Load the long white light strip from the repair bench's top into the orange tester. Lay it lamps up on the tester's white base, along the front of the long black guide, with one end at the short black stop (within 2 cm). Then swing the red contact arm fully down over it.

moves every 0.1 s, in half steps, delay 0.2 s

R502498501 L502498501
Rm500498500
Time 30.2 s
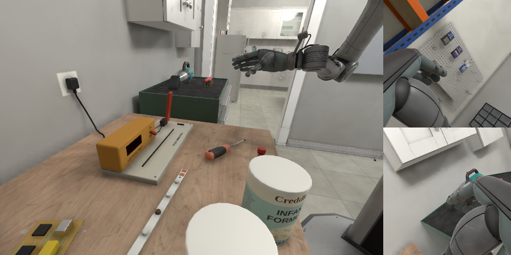C525 R550517436408539492481474595114t518487647i525624648m505625649r485625645l467623622e671518465 L621514207402483505498542591114t518513647i525376648m505376649r485375645l467377622e740530276

Ri497500500m500477498r500488501l500497501
Ri495500500m500448482r500451492l502474508
Ri494500499m502436454r502430465l507437495
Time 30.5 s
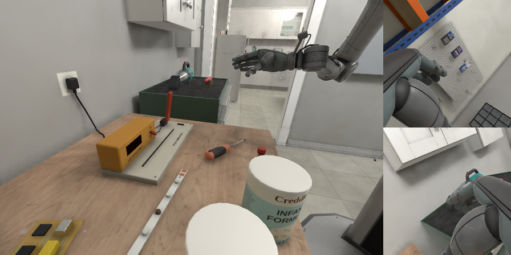C525 R550517436408539492481474595114t518487647i524624648m505618649r485623645l467622623e671518465 L621514208402483505498542591114t518513647i525376648m505376649r485375645l467377622e740530276

R502498500m503453449r503440437l509428462
Rm502480464r503472444l506453446
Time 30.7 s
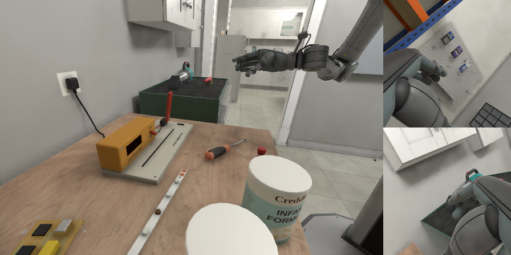C525 R551517436408539492481474595092t518487647i520622649m505572630r485575635l469592630e671518465 L621514208402483505498542591114t518513647i525376648m505376649r485375645l467377622e740530276

Rl502486457
Rm500498492l499502481 L502498500
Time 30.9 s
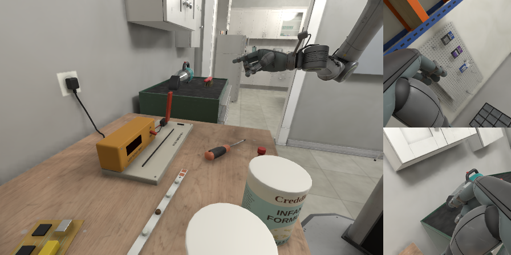C525 R551517436408539492481474595081t518487647i519619649m507553597r488547588l475545592e671518465 L621514208402483505498542591114t518513647i525376648m505376649r485375645l467377622e740530276

Ri499501500m500500494r500500498l500501493
R499500496500498500500t500503501i499498500l501501496
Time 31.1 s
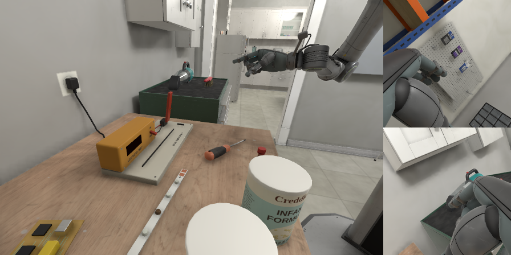C525 R550517436408539492481474595080t518487647i519619649m507552593r488548579l474546575e671518465 L621514208402483505498542591114t518513647i525376648m505376649r485375645l467377622e740530276

R495504489500496498500t500507501i500494500l501500498
R485510473501492496500t500510501i500491500
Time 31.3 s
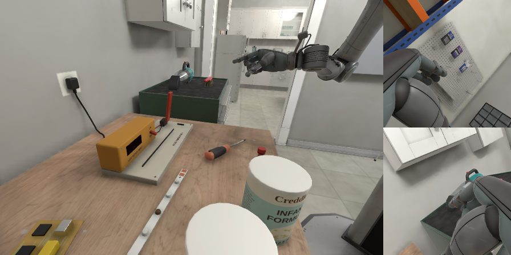C525 R550517436408539492481474595080t518488647i518619649m507552589r488547579l474546572e671518465 L621514207402483505498542591114t518513647i525376648m505376649r485375645l467377622e740530276

R474516455500488492500t500511500i500490499
R460526432501482489500t500510500i500490500
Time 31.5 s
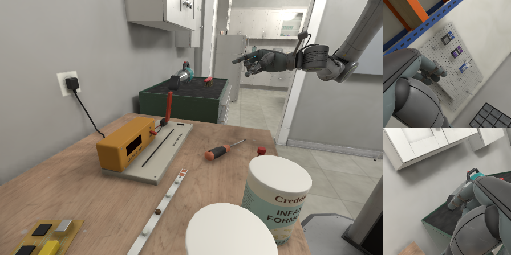C525 R550517434409540491479474594070t518494648i518613650m507552588r488547579l475546571e670518464 L621514207402483505498542591114t518513647i525376648m505376649r485375645l467377622e740530275

R448534410502478485500t500510500i500490498
R439542392504472483500t500510499i500490492
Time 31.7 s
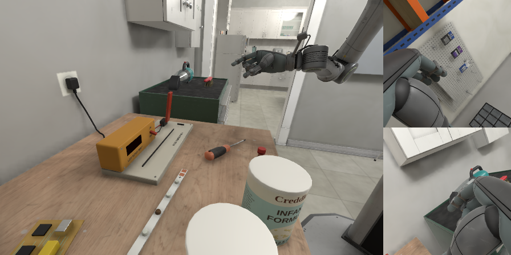C525 R547519430410543488475474593060t518501648i518606649m507552588r488547579l475546571e668520461 L621514207402483505498542591114t518513647i525376648m505376649r485375645l467377622e740530275

R435546380504470483500t500510495i500490486
R431546375504468483500t500511488i501491483
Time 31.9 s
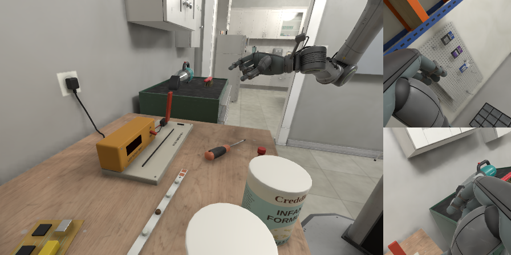C525 R542523422413546482468475591050t518507648i518598647m507552588r488547579l475546571e664523456 L621514207402483505498542591114t518513647i525376648m505376649r485375645l467377622e740530275

R431548373502468483500t500511483i501491488
R431548373502468483500t501508485i502491494
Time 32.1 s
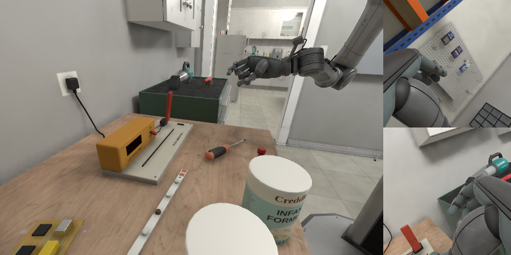C525 R537527412417551476460475588039t518515643i518591635m507552588r488547579l475546571e660526450 L621514207402483505498542591114t518513647i525376648m505376649r485375645l467377622e740530275

R430548371502468485500t501508491i501490499
R430548371502466485500t501509497i500495500
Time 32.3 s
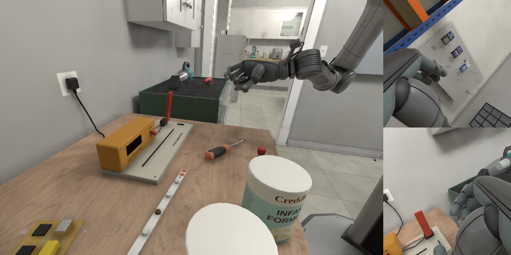C525 R532531402422554470451477584030t519521631i520586630m507552588r488547579l475546571e655528444 L621514207402483505498542591114t518513647i525376648m505376649r485375645l467377622e740530276

R430548371502466485500t501506500i500500499
R430548371502466485500t500502499i501496498m500500499r500501498l500500499
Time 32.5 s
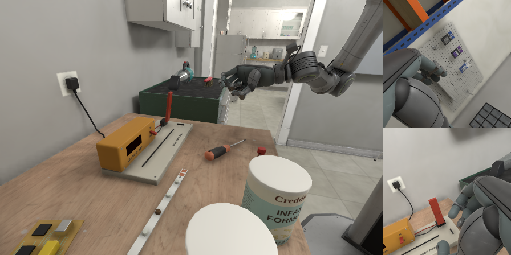C525 R526535391427558464444478580023t519526628i520581630m507552588r488547579l475546571e649529438 L621514207402483505498542591114t518513647i525376648m505376649r485375645l467377622e740530276

R430548371502468485500t499495499i500498500m501500500r500501500l501500500
R430548369502468485500t500498499
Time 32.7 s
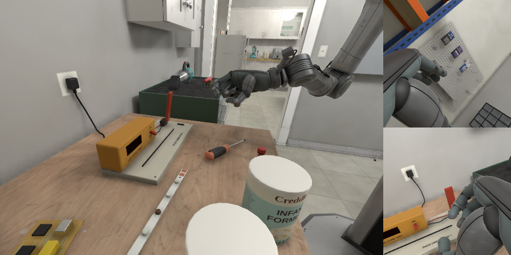C525 R521539381432561458436480574020t520529629i520581629m507552588r488548578l475546571e643530433 L621514207402483505498542591114t518513647i525376648m505376649r485375645l467377622e740530276

R430548369502468485500t501503500m500500501r500500501
R430548369502468485500t501504500
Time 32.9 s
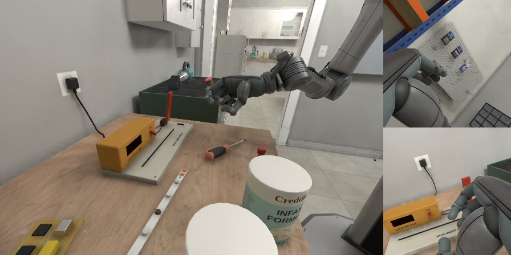C525 R515543371438563453429482568022t519526628i520579629m508552588r488548578l475546571e636530427 L621514207402483505498542591114t518513647i525376648m505376649r485375645l467377622e740530276

R430548369502468485500t500505500
R432548369502468485500t500503499i501496499m500500499r500500499l500500499
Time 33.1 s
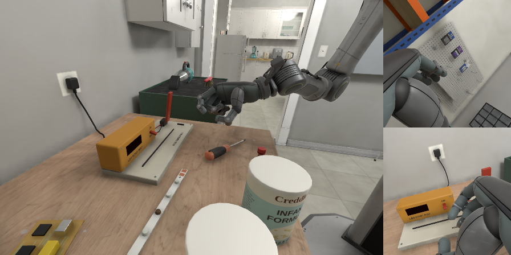C525 R510547360445566449423484562018t520529628i520579629m507552588r488548579l475546571e630530421 L621514207402483505498542591114t518513647i525376648m505376649r485375645l467377622e740530276

R432548369502468485500t501508498i502491497m500500496r500500497l500500497
R432546371503468487500t500501500i500501500m500501500r500499500l499500500
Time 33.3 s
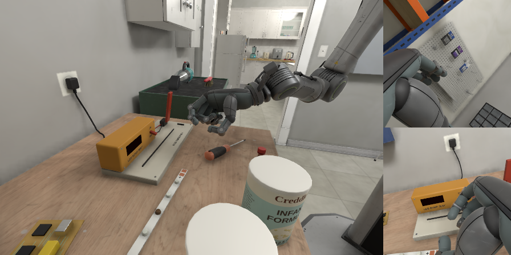C525 R505551350452568445418487555016t520531628i520579629m507552588r488548578l475546571e622528415 L621514207402483505498542591114t518513647i525376648m505376649r485375645l467377622e740530276

R433544373503470487500i499503501m500500501r500500501l500500501
R439540383503472487500
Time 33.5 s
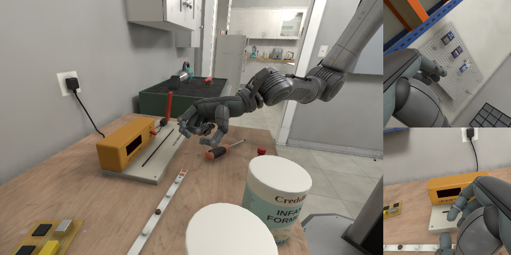C525 R500555339460570441413490548010t521535627i522574628m507552586r488548577l475546569e615525408 L621514207402483505498542591114t518513647i525376648m505376649r485375645l467377622e740530276

R450534401503476489500t500499501
R462524425504482491500i500501500
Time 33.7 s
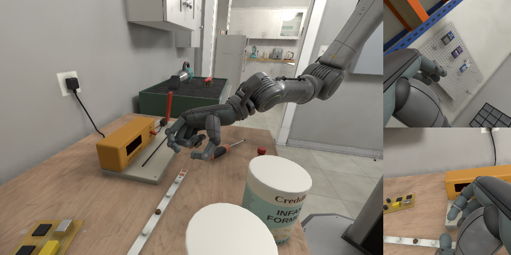C525 R495559329467572439409493541015t520533627i521578629m507552588r488548578l474546571e607522401 L621514207402483505498542591114t518513647i525376648m505376649r485375645l467377622e740530276

R475516451502488493500
R487508472
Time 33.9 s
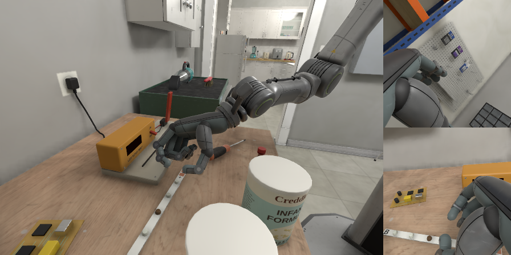C525 R491561322473573438407495535015t520533628i520579629m507552588r488548578l475546571e602518396 L621514207402483505498542591114t518513647i525376648m505376649r485375645l467377622e740530276

hold
hold
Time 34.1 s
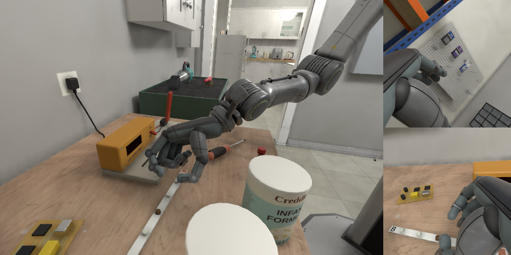C525 R490562319475574438406496533015t520533628i521579629m507552588r488548578l475546571e599516394 L621514207402483505498542591114t518513647i525376648m505376649r485375645l467377622e740530276

R500498500
hold
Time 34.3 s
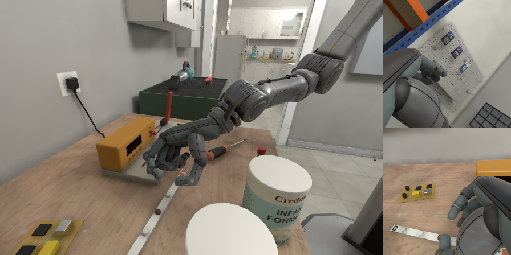C525 R490563319476574438406496533015t520533628i521579629m507552588r488548578l475546571e598516393 L621514207402483505498542591114t518513647i525376648m505376649r485375645l467377622e740530276

hold
hold
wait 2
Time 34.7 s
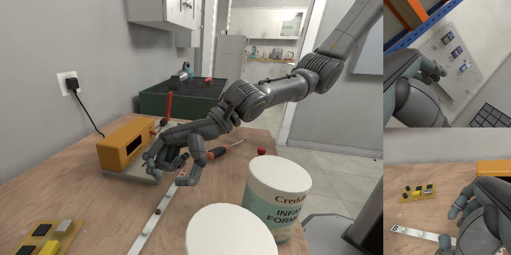C525 R490563318476574438406496533015t520533628i521579629m507552588r488548578l475546571e598516393 L621514207402483505498542591114t518513647i525376648m505376649r485375645l467377622e740530276

R503496503
hold
R503496503
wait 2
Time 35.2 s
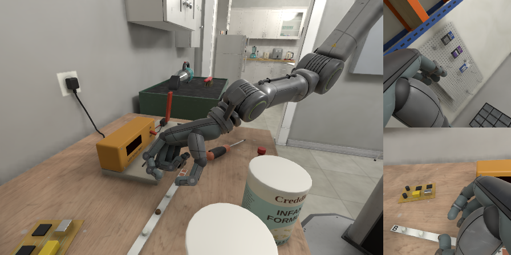C525 R490562319476574438406496533015t520533628i521579629m507552588r488548578l475546571e598516393 L621514207402483505498542591114t518513647i525376648m505376649r485375645l467377622e740530276

R500502502504500499500
R499506502510500498500
R495514503517500494500
R493520504523502492500
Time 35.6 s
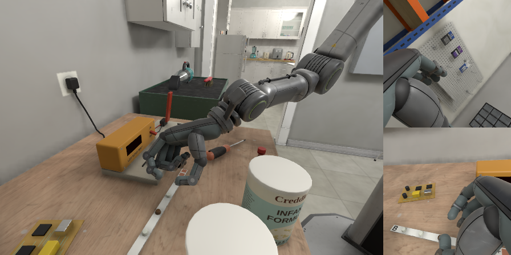C525 R490563319476575438406496533015t520533628i521579629m507552588r488548578l475546571e598515393 L621514207402483505498542591114t518513647i525376648m505376649r485375645l467377622e740530276

R491526504527502491500
R490528502529502491500
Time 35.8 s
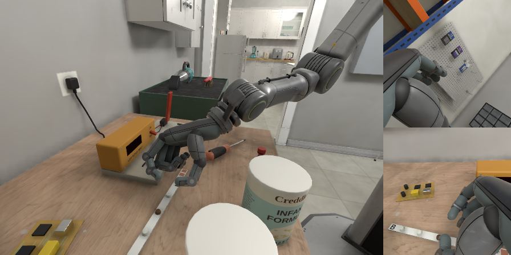C525 R489564319477578442406496533015t520533628i521579629m507552588r488548578l475546571e597514391 L621514207402483505498542591114t518513647i525376648m505376649r485375645l467377622e740530276

R491528504531500490500
R493528504529500491500
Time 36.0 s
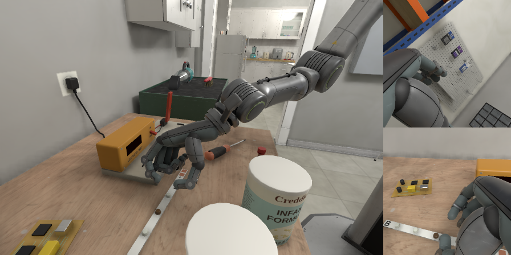C525 R488567320478582447406496533015t520533628i521579629m507552588r488548578l475546571e595512388 L621514207402483505498542591114t518513647i525376648m505376649r485375645l467377622e740530276

R495534503523500492500
R497538503515502494500
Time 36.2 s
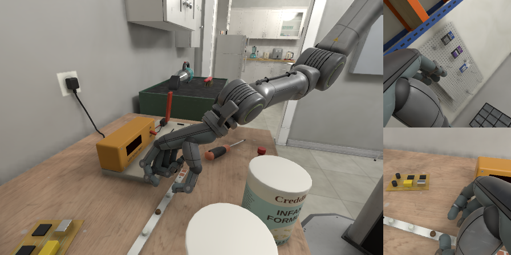C525 R488569320481587454406496533015t520533628i521579629m507552588r488548578l475546571e592510385 L621514207402483505498542591114t518513647i525376648m505376649r485375645l467377622e740530276

R499536502510502498500
R500530502
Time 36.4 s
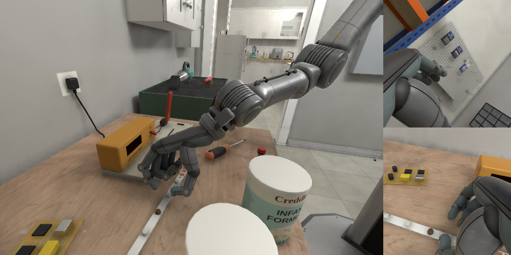C525 R487572321483590460405496532015t520533628i521579629m507552588r488548578l475546571e591508383 L621514207402483505498542591114t518513647i525376648m505376649r485375645l467377622e740530276

R502524501502500500500
R502516501
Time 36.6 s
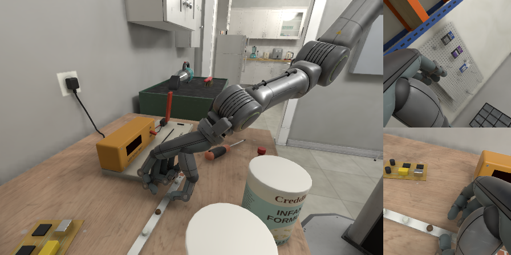C525 R487575321483591462406497533015t520533628i521579629m507552588r488548578l475546571e590507381 L621514207402483505498542591114t518513647i525376648m505376649r485375645l467377622e740530276

R502510501
hold
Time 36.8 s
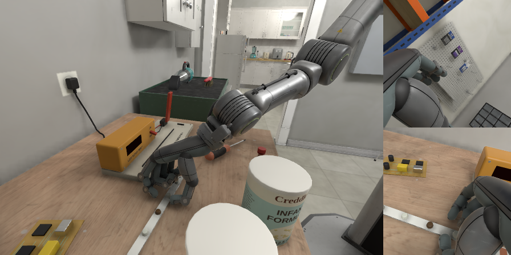C525 R487578321483591462406496533015t520533628i521579629m507552588r488548578l475546571e589506380 L621514207402483505498542591114t518513647i525376648m505376649r485375645l467377622e740530276

hold
hold
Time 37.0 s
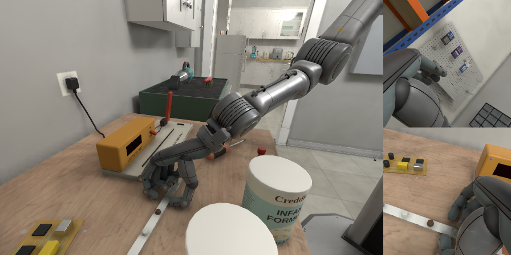C525 R487578321484591462406497533015t520533628i521579629m507552588r488548578l475546571e589506380 L621514207402483505498542591114t518513647i525376648m505376649r485375645l467377622e740530276

hold
hold
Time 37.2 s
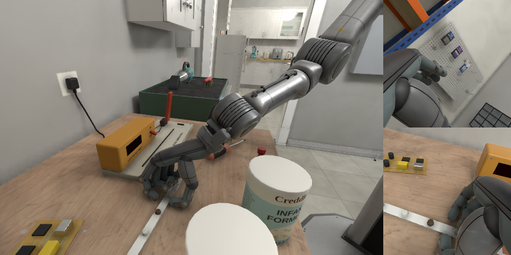C525 R487579321484591462406497533015t521533628i521579629m507552588r488548578l475546571e589506380 L621514207402483505498542591114t518513647i525376648m505376649r485375645l467377622e740530276

R501500504
R501502504t500501500i500499500
Rt500505500i500495500
hold
Ri501495500
R500502502i501495500
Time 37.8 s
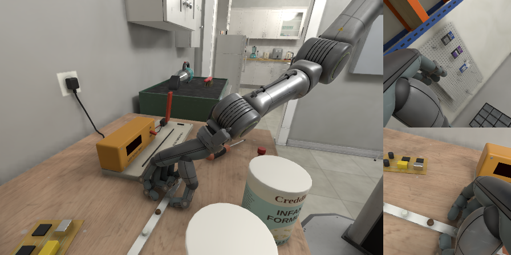C525 R487579321484591462406497533011t521535628i521577630m507552588r488548578l475546571e589506380 L621514207402483505498542591114t518513647i525376648m505376649r485375645l467377622e740530276

Ri500495500
Rt499501500i500495500
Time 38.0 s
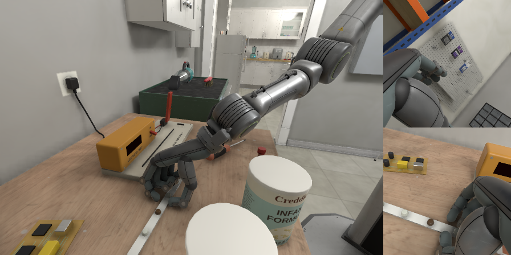C525 R487579321484591462406497533008t521537628i521574630m507552588r488548578l475546571e589506380 L621514207402483505498542591114t518513647i525376648m505376649r485375645l467377622e740530276

Rt499502500i500495500
Rt500503501i501495500
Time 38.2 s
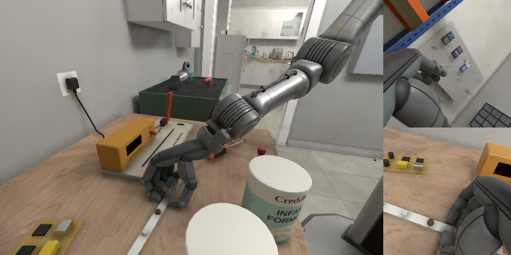C525 R487579320484591462406497533006t521538627i521571630m508552588r488548578l475546571e589505379 L621514207402483505498542591114t518513647i525376648m505376649r485375645l467377622e740530276

Rt500503501i501495500
Rt500502499i501497498
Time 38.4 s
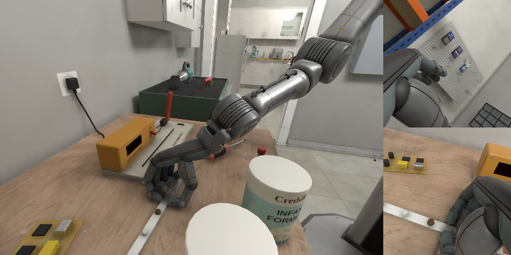C525 R487579320484591462406497533004t521538627i522569630m508552588r488548578l475546571e589505379 L621514207402483505498542591114t518513647i525376648m505376649r485375645l467377622e740530276

Rt501509496i502491494m500500497r500500497l500501497
Rt501515492i503486490m500500496r500500496l501500497
